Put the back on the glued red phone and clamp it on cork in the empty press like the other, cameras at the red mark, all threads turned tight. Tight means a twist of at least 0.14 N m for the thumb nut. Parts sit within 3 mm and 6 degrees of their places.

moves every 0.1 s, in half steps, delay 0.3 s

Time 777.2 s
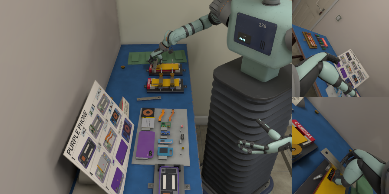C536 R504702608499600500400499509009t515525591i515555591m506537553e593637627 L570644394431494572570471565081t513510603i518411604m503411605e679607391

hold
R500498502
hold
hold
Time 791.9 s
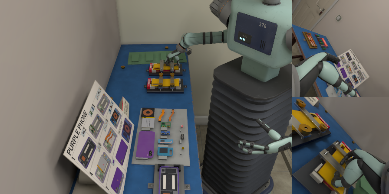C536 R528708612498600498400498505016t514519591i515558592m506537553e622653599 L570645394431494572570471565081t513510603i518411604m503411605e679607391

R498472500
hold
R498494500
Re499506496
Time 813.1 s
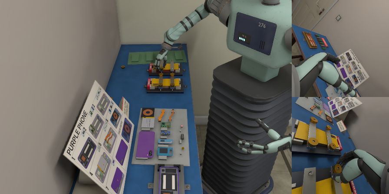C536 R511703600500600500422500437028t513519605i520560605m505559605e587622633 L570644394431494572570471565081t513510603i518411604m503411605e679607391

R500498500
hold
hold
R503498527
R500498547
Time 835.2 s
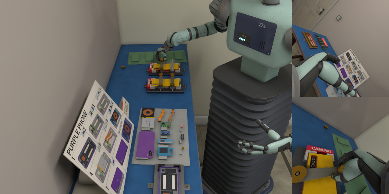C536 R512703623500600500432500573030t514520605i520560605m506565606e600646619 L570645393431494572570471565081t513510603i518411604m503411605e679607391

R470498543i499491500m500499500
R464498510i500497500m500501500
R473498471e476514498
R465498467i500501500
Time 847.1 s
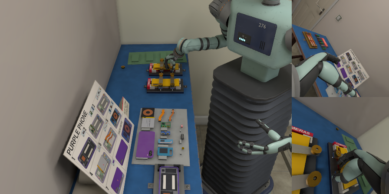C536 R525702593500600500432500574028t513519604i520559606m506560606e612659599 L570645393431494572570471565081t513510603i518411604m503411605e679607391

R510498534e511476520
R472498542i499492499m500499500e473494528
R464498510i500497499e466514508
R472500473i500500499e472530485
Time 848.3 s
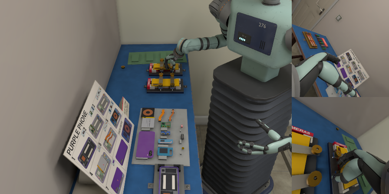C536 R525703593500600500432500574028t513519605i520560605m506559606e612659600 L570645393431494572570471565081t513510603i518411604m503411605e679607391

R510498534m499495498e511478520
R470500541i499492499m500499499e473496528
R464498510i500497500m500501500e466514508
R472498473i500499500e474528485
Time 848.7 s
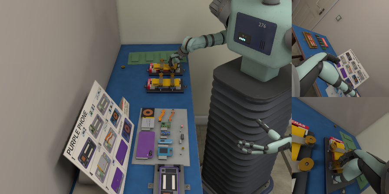C536 R532702599500600500432500573031t513519605i520566606m506560606e620652603 L570644394431494572570471565081t513510603i518411604m503411605e679607391

R465498467i500501500e465534482
R458498476t505502500e456534486
R488498467t505506499e487522481
R527500460t502505499e525506474
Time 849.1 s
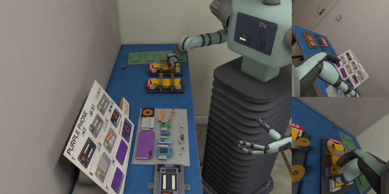C536 R527702601501600500432501573030t509517605i520559605m505559605e614654605 L570644394431494572571471565081t513510603i518411604m503411605e679607391

R534498492t500502500e533486496
R527498529t499500500e527470521
R538500535e537462519
R544498526m499494499e543462512
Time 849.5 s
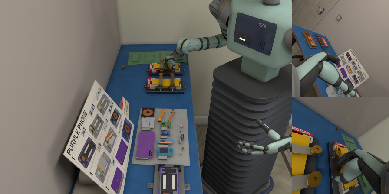C536 R525703593500600500432500574028t514519604i520560605m505560605e612659600 L570645393431494572570471565081t513510603i518411604m503411605e679607391

R510498534m499495499e509476520
R470500541i499492499m500499500e473494528
R464500510i500497500e466514508
R472498473i500499500e474530485
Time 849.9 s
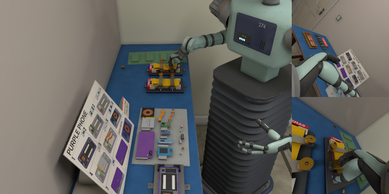C536 R532702599500600500432500573031t513519604i520566606m506560605e619651604 L570644394431494572570471565081t513510603i518411604m503411605e679607391

R463498467i500501500e465536482
R456498476e456534486
R488498467t505507500e487522479
R530500459e525506474
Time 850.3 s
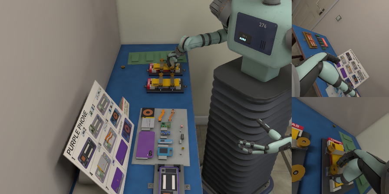C536 R527703601501600500432501573030t509517604i520559605m505559605e614654606 L570644394431494572571471565081t513510603i518411604m503411605e679607391

R536498492t501502500e533486496
R527498531t499500500e527470519
R536500535e537462521
R544498526m499494499e541462511
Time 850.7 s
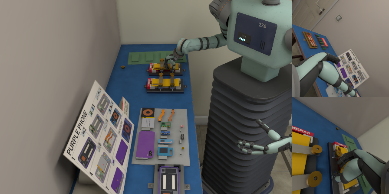C536 R525703593500600500432500574028t513519604i520560605m505559605e612658601 L570645393431494572570471565081t513510603i518411604m503411605e679607391

R510498534m499495499e511476518
R470498541i500492499m500499500e473494528
R464498510i500497500e466514510
R472500473i500499500m500501500e474530485
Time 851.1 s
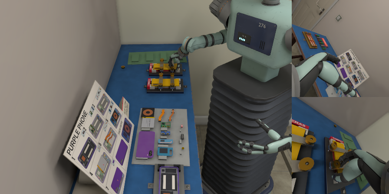C536 R532703599500600500432500573031t513520604i520566606m506560605e619651605 L570644394431494572570471565081t513510603i518411604m503411605e679607391

R463498467i500501500e465536482
R456498476t505502500e456534486
R489498468t505507499e487522479
R530500459e525506474
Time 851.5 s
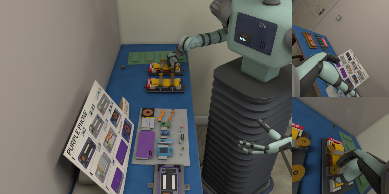C536 R527703601501600500432501573030t509517604i520559605m505559605e614653606 L570644394431494572571471565081t513510603i518411604m503411605e679607391

R534498492t500502500e533486496
R527498531e527468519
R538500535t499499500e537460521
R542498524m499494499e542462514
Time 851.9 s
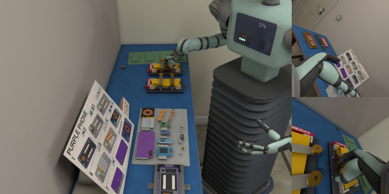C536 R525703593500600500432500574028t513519604i520560605m505560605e611658602 L570645393431494572570471565081t513510603i518411604m503411605e679607391

R510498534i499495500m500496499e509478518
R472498542i499492499m500499500e473494526
R466498506e470514507
R480498466i500499500m500501500e481528482
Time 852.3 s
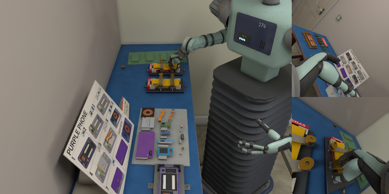C536 R532703599500600500432500573031t513519604i521566606m505560605e619650605 L570645394431494572570471565081t513510603i518411604m503411605e679607391

R491500468
R498498489
R500498498
hold
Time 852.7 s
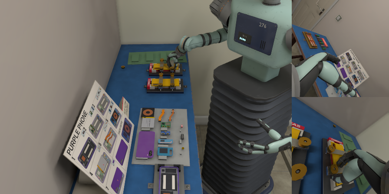C536 R527703600500600500432501573028t511518604i520559605m505559605e614653607 L570644394431494572570471565081t513510603i518411604m503411605e679607391

R500498502500496500500t501499500i500502500m500502500
R500500502500468500500
R500500500500440500500
R502500502500426502500e486392589
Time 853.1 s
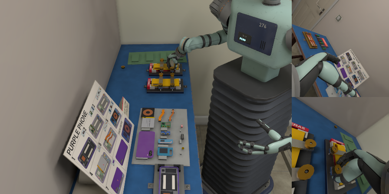C536 R527703598500600500432500574028t512518604i520559605m505560605e614654606 L570645393431494572570471565081t513510603i518411604m503411605e679607391

R502500502500422502500
R500498502498422500500
R500498502498428500500
R500496500498456500500
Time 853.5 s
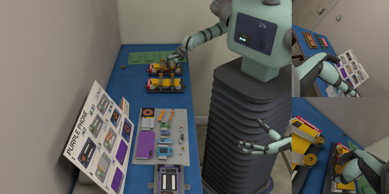C536 R527703598500600501410499543031t513518604i520561605m505561605e613639619 L570645393431494572570471565081t513510603i518411604m503411605e679607391

R500496500500484500500
hold
R500498500
Rt500502500i500497500m500498500
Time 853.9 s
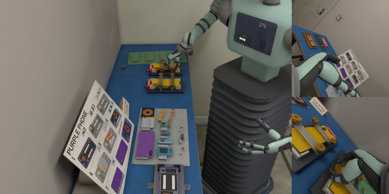C536 R527703598500600500400500496031t513518604i520561605m505562605e604619631 L570644394431494572570471565081t513510603i518411604m503411605e679607391

Rt500508500i500492500m500492500
Rt500502500i500498500m500498500
Rt500505499i500498499m500498499
Rt500508499i499497499m500498499
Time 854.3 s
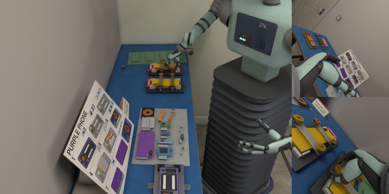C536 R528703598499600500400499495031t513518604i520561605m505561605e604619631 L570644394431494572570471565081t513510603i518411604m503411605e679607391

Rt500509498i499496499m500496499
R500498500500504500500t500506499m500497500
R498498500500530500500t500506498i500496499
R498498500500556500500t500506499m500497499e545570461
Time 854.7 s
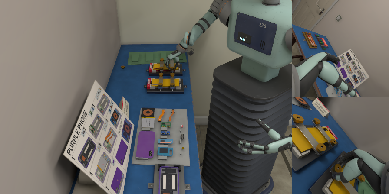C536 R528703598500600500400500495021t513523604i520557605m505557604e604619631 L570644394431494572570471565081t513510603i518411604m503411605e679607391

R498498500500566500500
R498498500500568500500t501507499m500497499
R498498500500568500500t502508498i499496499
R498498500500568498500t502509498m500497499
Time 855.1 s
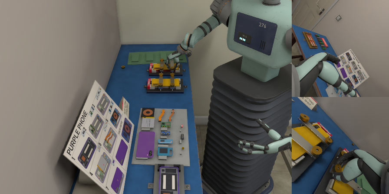C536 R528703598500600500403500523020t512523604i520556605m505556605e609627627 L570644394431494572570471565081t513510603i518411604m503411605e679607391

R498498502500568498500i499495499m500496499e496594410
R498498502500568500500e484586408
R498500502502568500500e469572421
R498500502502564498500e458556442
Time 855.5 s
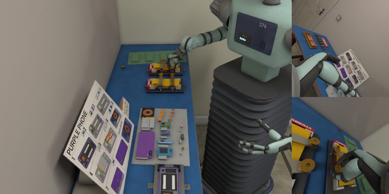C536 R528703598500600499428500569020t513524604i520556605m505556605e615649610 L570645393431494572570471565081t513510603i518411604m503411605e679607391

R498498502502540498500
hold
R500498502t502507498i499497499m500498499
Rt502506499i499498500
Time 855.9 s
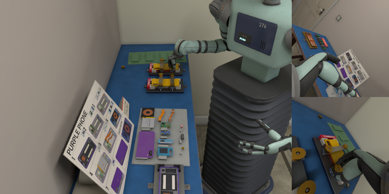C536 R527703598500600500468500595020t513523604i520555605m505555605e609664594 L570645393431494572570471565081t513510603i518411604m503411605e679607391

Rt501505499m500499500e499496508
R500500502t500502500i500499500m500499500
Rt499500500i500500499m500501500e497494516
Rt500499500i500501500e495492519
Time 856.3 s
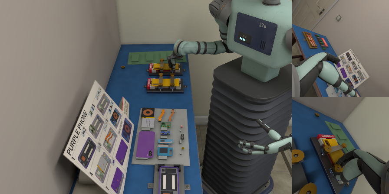C536 R527703598500600500470500595020t513523604i520556605m505556605e608666591 L570645393431494572570471565081t513510603i518411604m503411605e679607391

R498498502t500498500i500502500m500502500
Rt500498500i500502500m500503500e496496509
R500494502t500495500i500504500m500505500
R498484502498498500500
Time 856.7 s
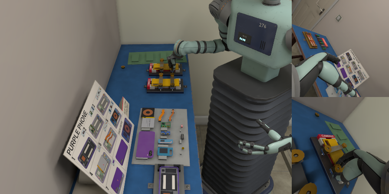C536 R527703598500600500470500595023t512522605i520557605m505557605e607665594 L570645393431494572570471565081t513510603i518411604m503411605e679607391

R487474504498494500500i500503500
R457474515500486500500e467504512
R426482526500478500500
R407488534500476500500
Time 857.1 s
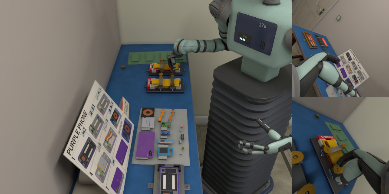C536 R527701598500600500469500595031t512517605i520561605m505561605e607664596 L570645393431494572570471565081t513510603i518411604m503411605e679607391

R398492537500476500500
R396494536500478500500e416478548
R398494537500480502500e417472544
R398494537502480502500e420468537
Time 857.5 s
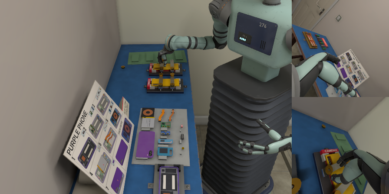C536 R510698604501600500454501589033t512517605i520562605m505562605e595664601 L570645393431494572570471565081t513510603i518411604m503411605e679607391

R398496535502478502500
R398498535500478502500
R398500537500478502500
R398504537500476502500
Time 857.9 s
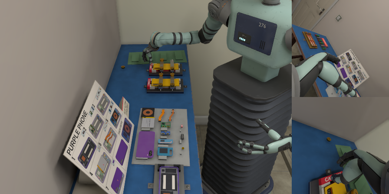C536 R487697612501600500441500580033t512517605i520562605m505562605e576659610 L570644394431494572570471565081t513510603i518411604m503411605e679607391

R400508535500476502500
R407516532502474502500
R417524530502474502500
R444526520502482502500
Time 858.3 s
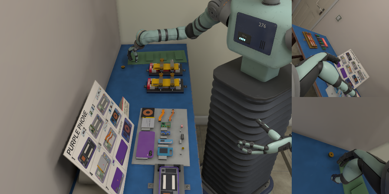C536 R465698620501600499427501569033t512517605i520562605m505562605e558651613 L570645394431494572570471565081t513510603i518411604m503411605e679607391

R472524511502492502500
R491514506500496502500
R502504502
hold
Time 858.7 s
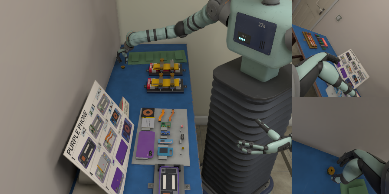C536 R449704625501600500418501557033t512517605i520562605m505562605e542646608 L569645394431495572570471565081t513510603i518411604m503411605e679607391

hold
hold
hold
hold
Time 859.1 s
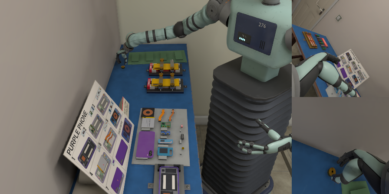C536 R449706625500600500417500556033t512517605i520562605m505562605e540646607 L570645394431494572570471565081t513510603i518411604m503411605e679607391

R502496498
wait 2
R502506502
R504516503
R504522503
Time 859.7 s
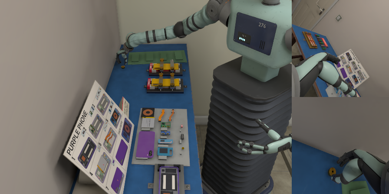C536 R449706625500600500417500556033t512517605i520562605m505562605e540646607 L570645394431494572570471565081t513510603i518411604m503411605e679607391

R502524500
R502520500
R502512500
R502504500
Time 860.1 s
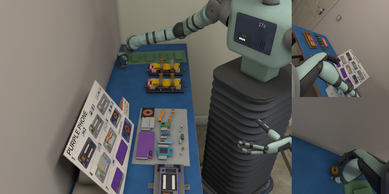C536 R449710626500600500417500556033t512517605i520562605m505562605e540647606 L570645394431494572570471565081t513510603i518411604m503411605e679607391

hold
hold
hold
hold
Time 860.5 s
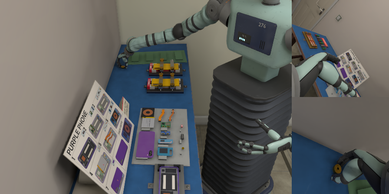C536 R449713626500600500417500556033t512517605i520562605m505562605e539648604 L570645394431494572570471565081t513510603i518411604m503411605e679607391

Rt501506500i500495500m500495500
Ri500490500m500490500
Rt500506500
Rt500505500i500495500m500495500
Rt500503500i499500500m500501500
Rt501508498i499499499m500500499
Rt501511496i499496498m500497498
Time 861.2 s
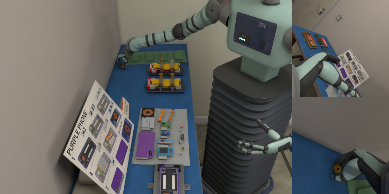C536 R449713626500600500417500556021t513521605i520555605m505555605e539648604 L570645394431494572570471565081t513510603i518411604m503411605e679607391

R500498500t501511497m500495498
R502490500i499493498m500494498
R504474501502502500500
R518458499502504500500
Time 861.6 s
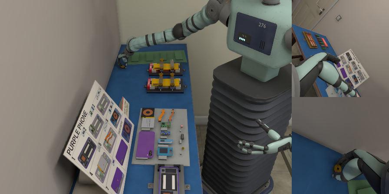C536 R449713626500600500417500556020t513523604i520556605m505555605e539648604 L570645394431494572570471565081t513510603i518411604m503411605e679607391

R543444499500508502500i499494499
R569442500498510502500
R589452502498510500500e588496552
R601466502500510498500e594496545
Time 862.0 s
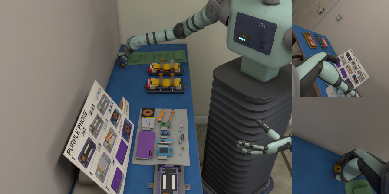C536 R450708625500600501418500557019t513523604i520555605m506554605e542648607 L569645394431494572570471565081t513510603i518411604m503411605e679607391

R608480499500510498500e598498534
R610488499498508500500
R609494501498508500500
R609498501500508498500
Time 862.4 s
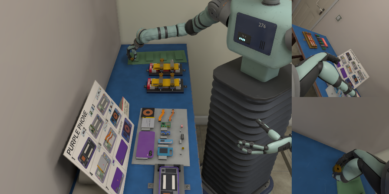C536 R468698625499600501422499563019t513523604i520555605m506554605e561647617 L570645394431494572570471565081t513510603i518411604m503411605e679607391

R608500499500506498500
R608500499498506498500
R609500501498508498500
R606502500498508498500
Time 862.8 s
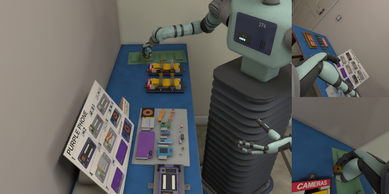C536 R492697625499600501427499568019t513523604i520555605m506554605e583647621 L570645394431494572570471565081t513510603i518411604m503411605e679607391

R600502499500506500500e592472484
R583502501500506500500
R559502500
R533502500
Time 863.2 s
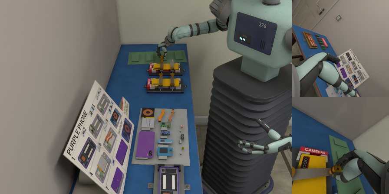C536 R516697625500600500430500571019t513523604i520555605m506554605e606644619 L570644394431494572570471565081t513510603i518411604m503411605e679607391

R512502500
hold
hold
hold
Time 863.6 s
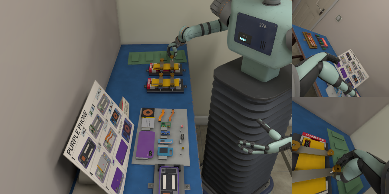C536 R530698625499600500432499573019t513523604i520555605m506554605e618639616 L570644393431494572570471565081t513510603i518411604m503411605e679607391

hold
R498498500
hold
hold
R496504501
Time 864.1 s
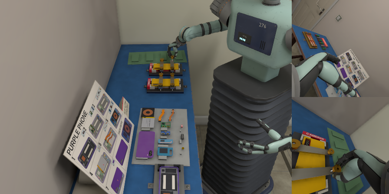C536 R530698625500600500432500573019t513523604i520555605m506554605e619639616 L570644394431494572570471565081t513510603i518411604m503411605e679607391

R494510501
R496512499500502498500
R498510500
R498510502500500500500
R498508500
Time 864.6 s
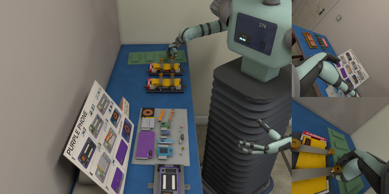C536 R529699625500600500432500573019t513523604i520555605m506554605e618640615 L570644394431494572570471565081t513510603i518411604m503411605e679607391

R500504500
R498500500
hold
hold
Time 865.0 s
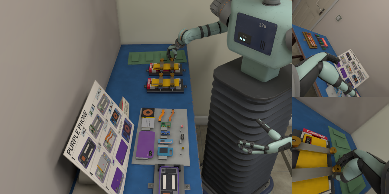C536 R529702625500600500432500574019t513522604i520554605m506554605e617642615 L570644394431494572570471565081t513510603i518411604m503411605e679607391

R498500500t501509498i500496499m499497499
R498502500t500503500i500499500m500499500
Rt500499500i500501500m500501500
R498500500t500499500i500502500
Rt500498500i500502500m500502500
Rt500498500i500503500m500503500
Rt500497500
Rt500498500i500502500m500502500
R504496501t501500500i500502500m500502500
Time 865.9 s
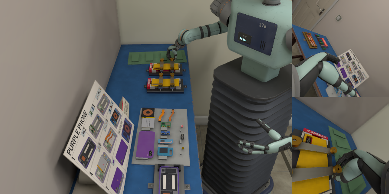C536 R529702625500600500432500574023t512520605i520556605m505556605e617642615 L570644394431494572570471565081t513510603i518411604m503411605e679607391

R528496501
R544496506e544486479
R514498527e514500490
R472498542i499494499e473506514
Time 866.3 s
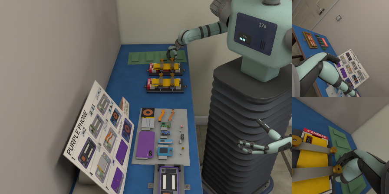C536 R529702625500600500432500574028t512518605i520559605m505558605e618642614 L570644394431494572570471565081t513510603i518411604m503411605e679607391

R463498512e470514511
R470498472
R463500467
R456498474
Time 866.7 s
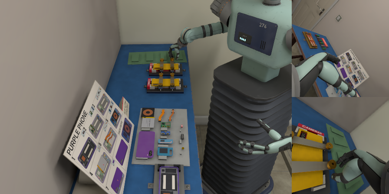C536 R532702630500600500432500574028t513519605i520560605m505559605e620641614 L570645393431494572570471565081t513510603i518411604m503411605e679607391

R490498466t504507499
R530500457t502506499
R534498490t500502500
R527496529
